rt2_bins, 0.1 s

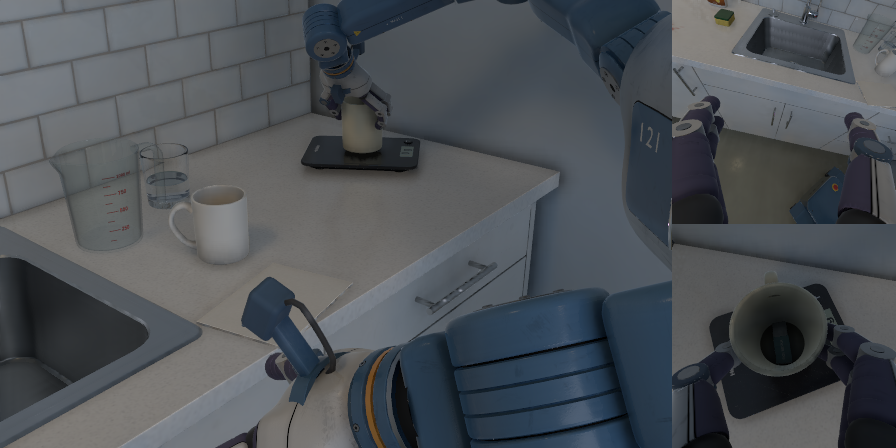R 383 -753 91, -33 -54 -78, -86 50 1, 68, tips 0 -47 146, 12 40 147, -12 37 147. L 594 290 209, 64 -56 -52, -59 -80 12, 126, tips 0 75 145, 12 -74 147, -12 -74 147. Camera 548 678 527, -7 -91 -42, -100 9 -1

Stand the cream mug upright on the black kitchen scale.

0 128 128 127 128 128 128 147 128 128 128 128 128 128 128 128 128 128 128 128 128 128 128 0 128 128 128 128 128 128 128 128 128
